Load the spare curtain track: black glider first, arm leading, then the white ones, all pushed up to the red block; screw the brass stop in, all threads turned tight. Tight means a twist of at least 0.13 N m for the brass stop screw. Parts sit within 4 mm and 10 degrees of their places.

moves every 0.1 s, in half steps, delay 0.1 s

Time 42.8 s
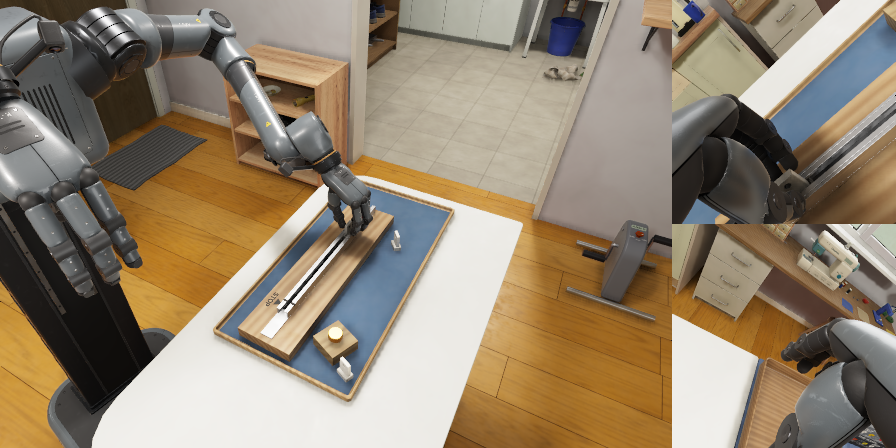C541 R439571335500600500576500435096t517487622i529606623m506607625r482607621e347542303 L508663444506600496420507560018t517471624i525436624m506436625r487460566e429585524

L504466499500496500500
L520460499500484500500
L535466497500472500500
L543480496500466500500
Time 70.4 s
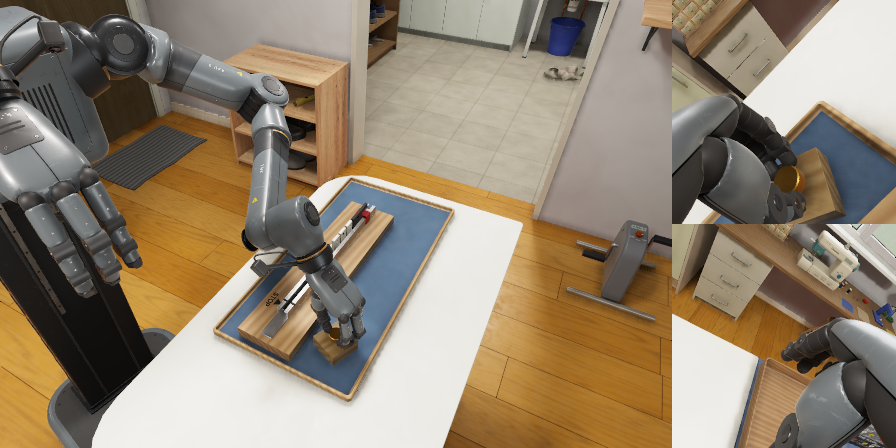C541 R439571335500600500576500435096t517487622i529606623m506607625r482607621e347542303 L500667376500600500425500566021t517471624i525433624m506434624r487460562e462605481

L500496500t501492498r500500497
L500482500
L500462500m500505499r500499497
L500440500i500504499
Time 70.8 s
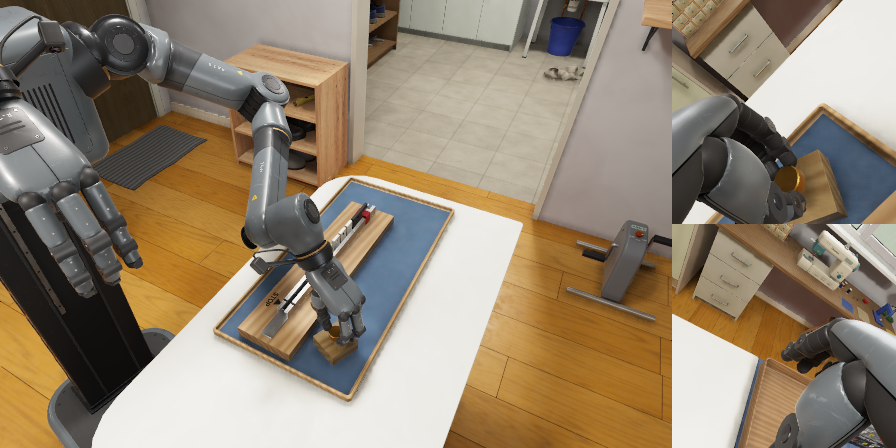C541 R439571335500600500576500435096t517487622i529606623m506607625r482607621e347542303 L500664376500600500425500566021t517471624i525433624m506434624r487460559e462605481

L495426503500502500500t501491498i500505499e516462513
L477430517500510500500t501490497m500505498r500499499e512452530
L459446532500516500500
L440470550500522500500r500499499
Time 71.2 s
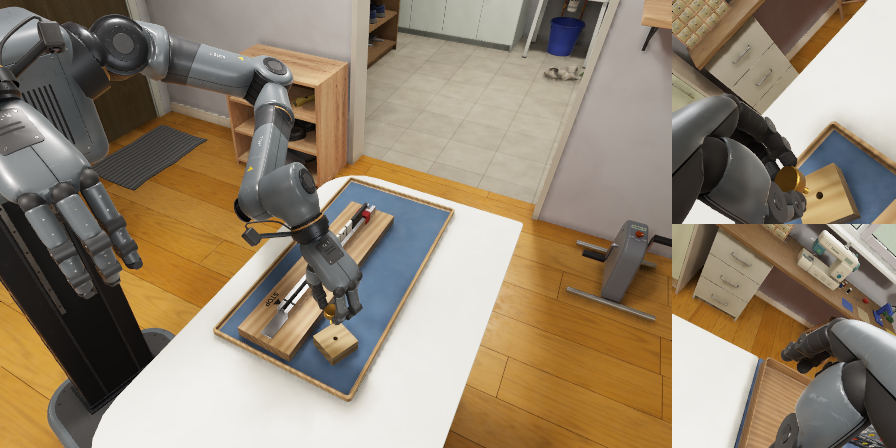C541 R439571335500600500576500435096t517487622i529606623m506607625r482607621e347542303 L497650378500600500428500570020t517471623i525433624m506435625r487458557e464597485

L431490558500528500500
L429502558500528500500
L435508553500526500500
L454520538502518502500
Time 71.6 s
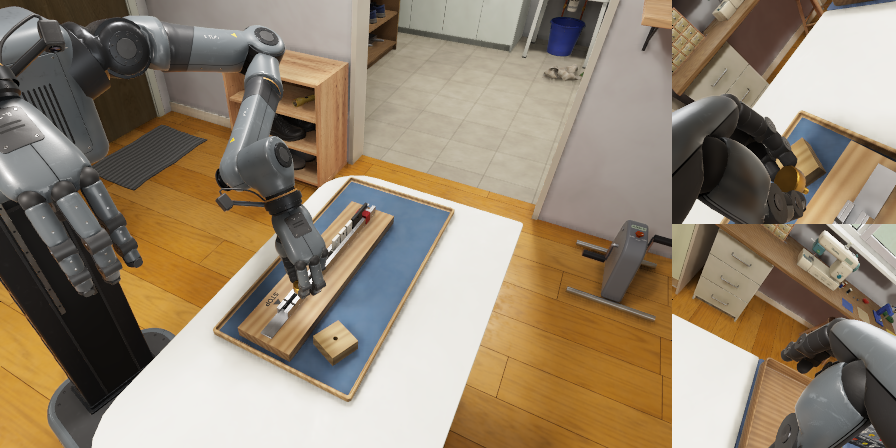C541 R439571335500600500576500435096t517487622i529606623m506607625r482607621e347542303 L481649392501600499445501583020t517470623i525433624m506435625r486458556e458584502

L474530522502510502500
L491536509
L497532504500502500500
L498520502
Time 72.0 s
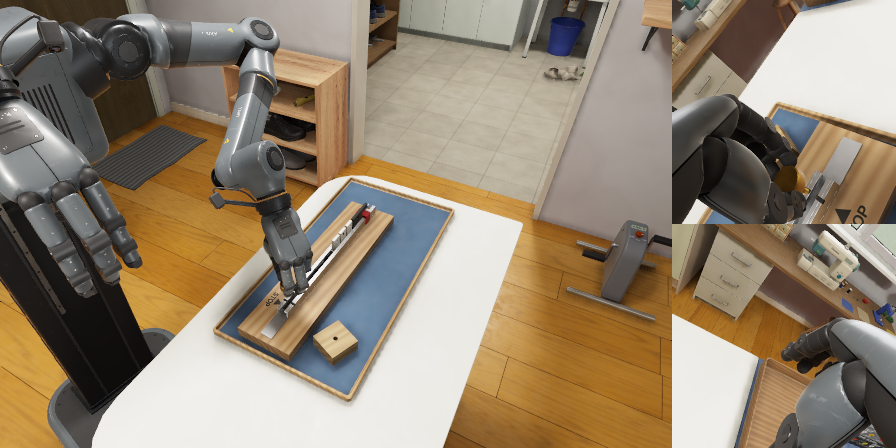C541 R439571335500600500576500435096t517487622i529606623m506607625r482607621e347542303 L477656395500600500449500586020t517471623i525433624m506435625r486458556e456585504

hold
hold
hold
hold
Le491518503
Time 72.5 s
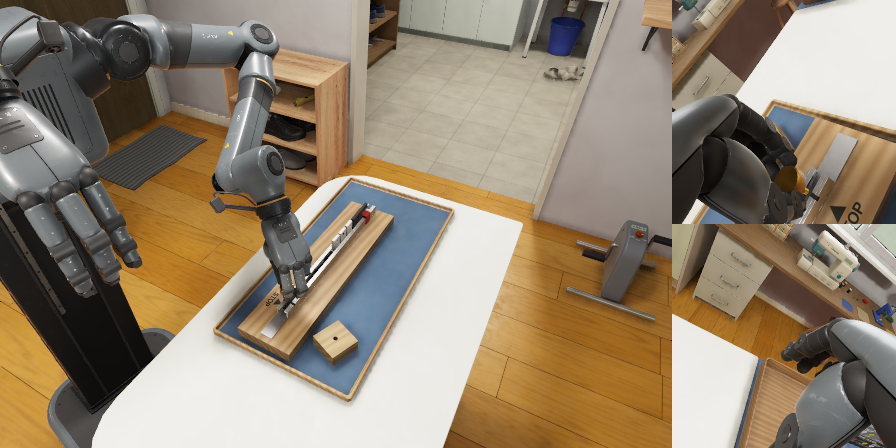C541 R439571335500600500576500435096t517487622i529606623m506607625r482607621e347542303 L477656395500600500449500586020t517471623i525433624m506435625r486458556e456586504

Le477544507
L500500502e464564509
Le459570504
L502500502e456574499
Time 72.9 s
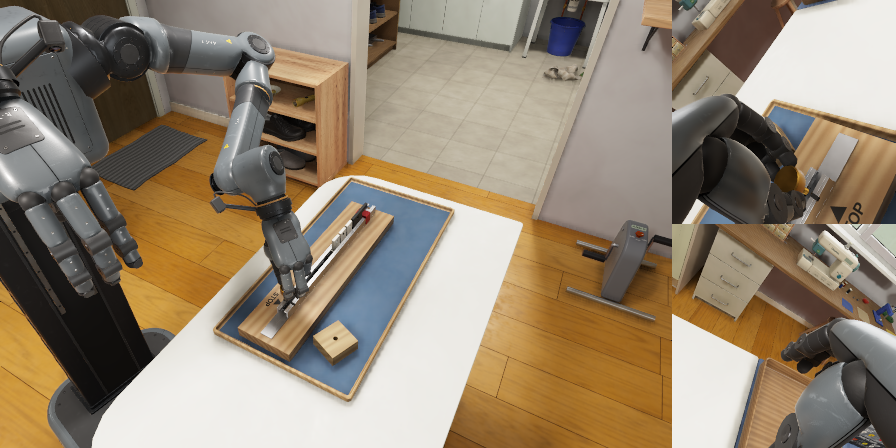C541 R439571335500600500576500435096t517487622i529606623m506607625r482607621e347542303 L477656395500600500449500586020t517471623i525433624m506435625r486458556e449598505

L502500502e453574493
Le447576488
L500500502e442576479
Le439574473
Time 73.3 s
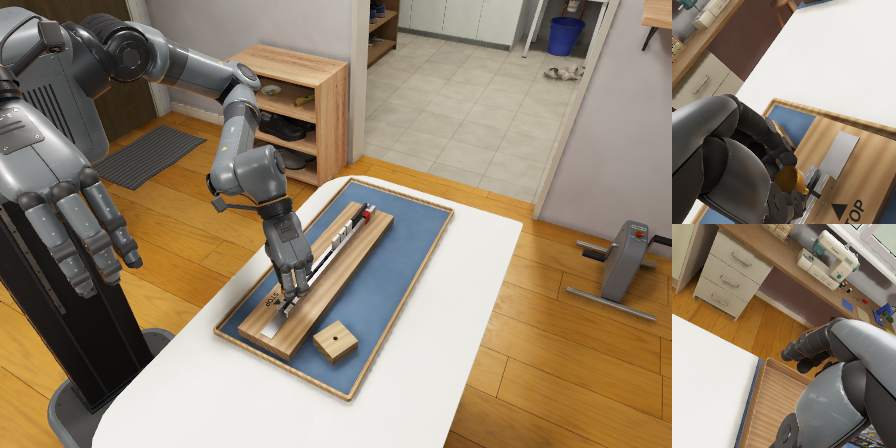C541 R439571335500600500576500435096t517487622i529606623m506607625r482607621e347542303 L477656395500600499449501586020t517470623i525433624m506435625r486458556e438614503

L500500502502498500500e439570465
L500500502e437568458
L498502502e442558457
Lt500491498e464534472
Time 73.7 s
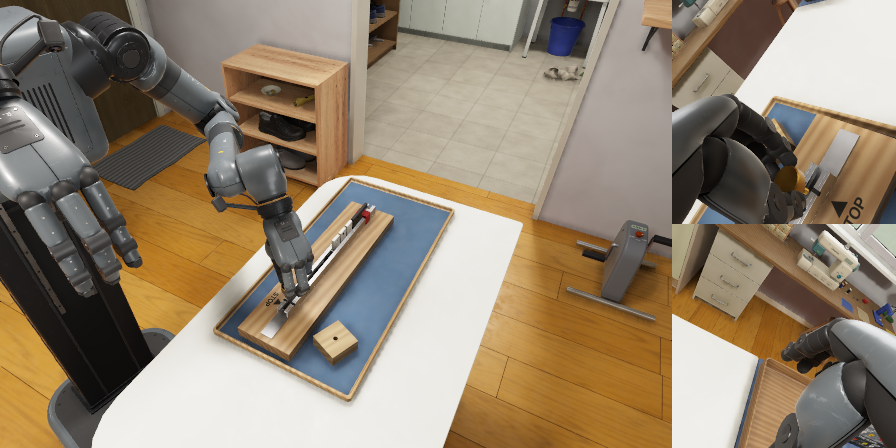C541 R439571335500600500576500435096t517487622i529606623m506607625r482607621e347542303 L477656395500600500449500586020t517470623i525433624m506435625r486458556e425628494

hold
hold
L501502496
L501504490
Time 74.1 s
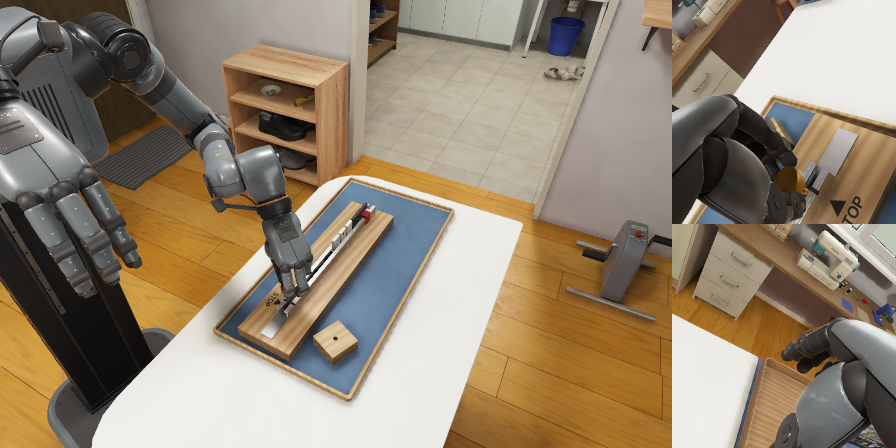C541 R439571335500600500576500435096t517487622i529606623m506607625r482607621e347542303 L477656395500600500449500586020t517471623i525433624m506435625r486458556e424630493

L499510492
L499514496t500492498
L500516500i500504499
L500514502
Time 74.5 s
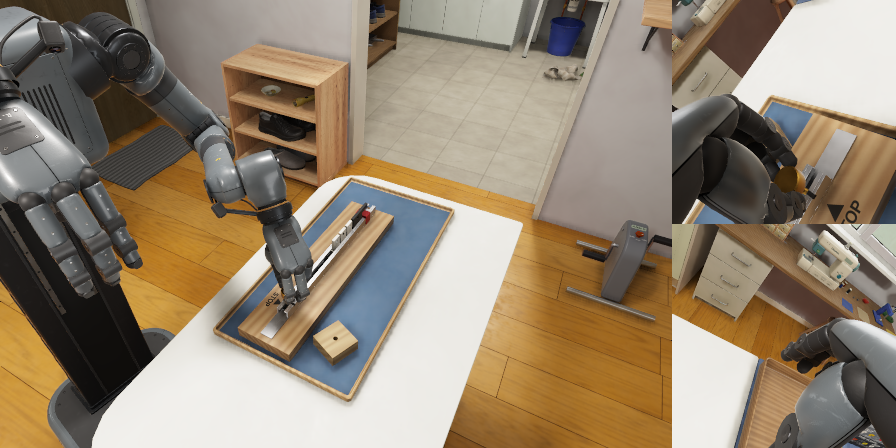C541 R439571335500600500576500435096t517487622i529606623m506607625r482607621e347542303 L477659393500600500449500586020t517471623i525433624m506435625r486458556e424630492

L500512502t501493498
L500508500500508500500
L500504500500544500500t501493499
L500502502500582502500m500504499
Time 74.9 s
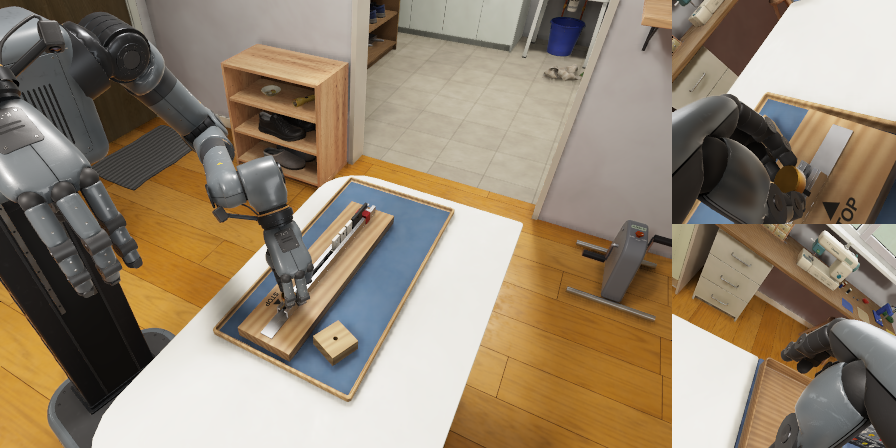C541 R439571335500600500576500435096t517487622i529606623m506607625r482607621e347542303 L477661393501600500451500587020t517471623i525433624m506435624r486458556e423630492

L500502502500600502500e585444515
L500502502498604502500
L500502502498604502500e577462469
L500502502500604502500
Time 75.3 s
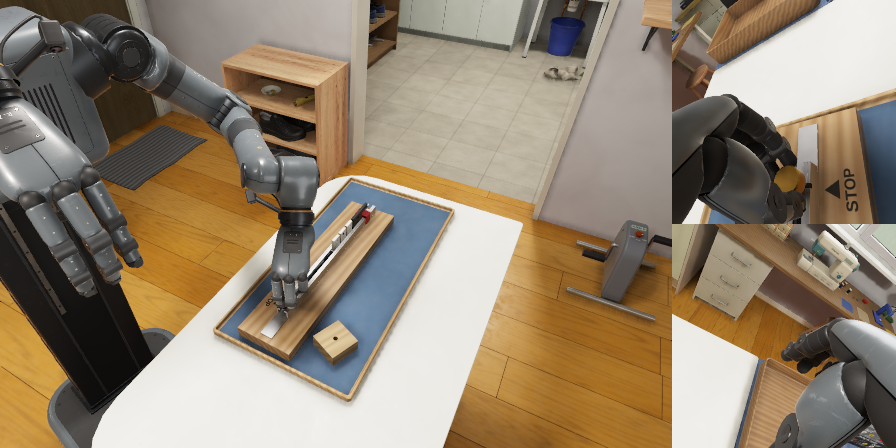C541 R439571335500600500576500435096t517487622i529606623m506607625r482607621e347542303 L478661394501600500525500597020t517470624i525433624m506435625r486458556e444617493

L502502502500604502500
L502502500500604502500
L502502500500604502500
L502502498500604502500
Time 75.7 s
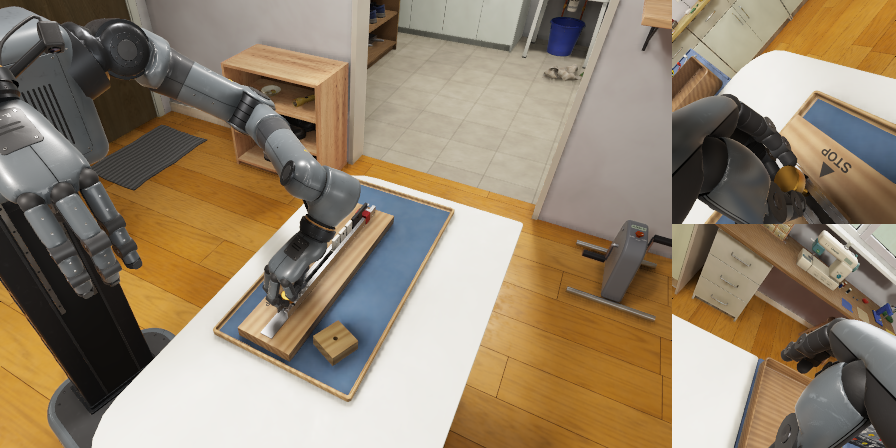C541 R439571335500600500576500435096t517487622i529606623m506607625r482607621e347542303 L479662394501600500585500552020t517470624i525433624m506435625r486458556e458612478

L501502496500604500500e554456423
L499502496500598500500t501495499i500503499m500503499e558432436
L500502500500566500500t500498500i500501500m500501500e540444460
L500502500500532500500t499500500i500499500m500499500
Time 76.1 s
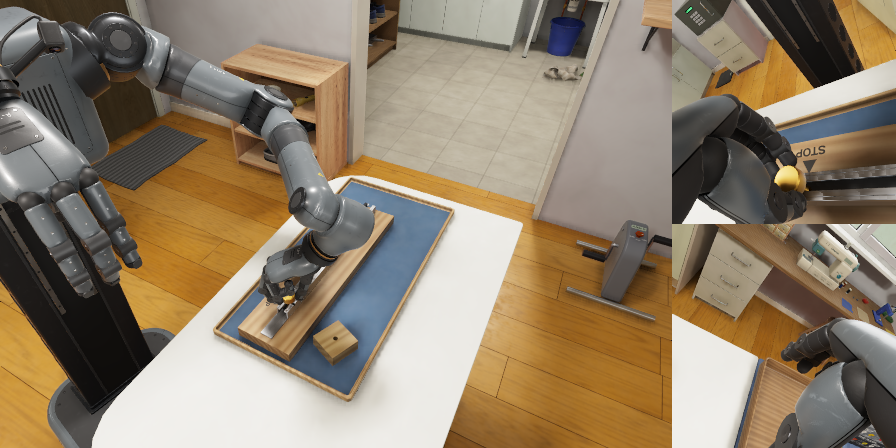C541 R439571335500600500576500435096t517487622i529606623m506607625r482607621e347543303 L479662394500600500598500483020t517471624i525432624m506435625r486458556e468601465

Lt499501500i500499500m500498500
Lt500502500i500498500m500498500
Lt500502500i500497500m500497500
Lt500507500i501494500m500494500r500501502
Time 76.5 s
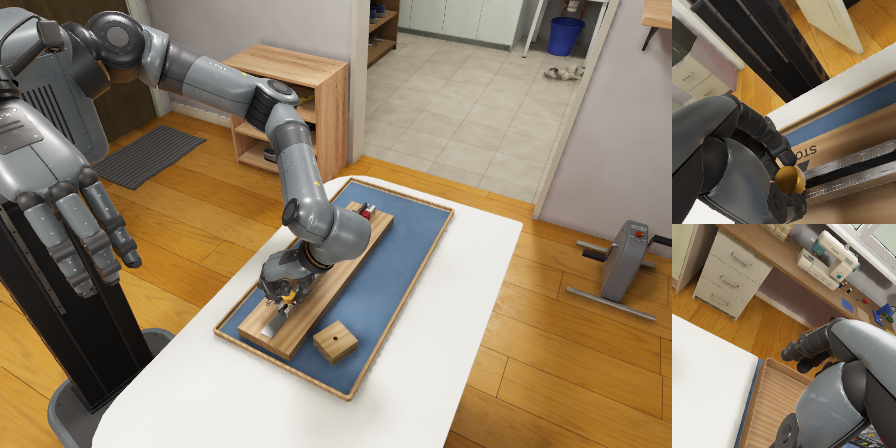C541 R439571335500600500576500435096t517487622i529606623m506607625r482607621e347543303 L479662394500600500597500475024t516473624i526431625m506433625r486458556e469601464

Lt500509500i501493500m500492500r500501505
Lt500507500i500496500m500494500r500501505
L500498500500494500500i500499500r500501506
L498498502500456500500i500501500r500501505e497494534
